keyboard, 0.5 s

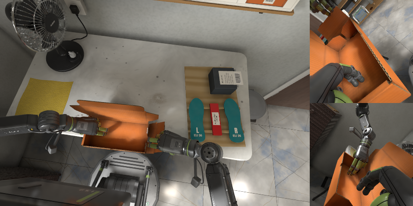R 17 698 73, -41 91 12, -87 -42 25, 45, tips 15 18 124, 24 78 125, 6 77 125, -10 41 66, -22 39 60. L -273 793 152, 4 99 13, -99 3 10, 73, tips 16 -3 124, 24 -91 125, 7 -91 125, -10 -40 66, -21 -39 59. Base. Camera 809, 1 94 35, 100 -1 0

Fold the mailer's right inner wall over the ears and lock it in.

R> d18 f14 s3 i1 j3 z2 thumb 0 -3 1 L> x15 thumb -1 0 0 index -1 1 1
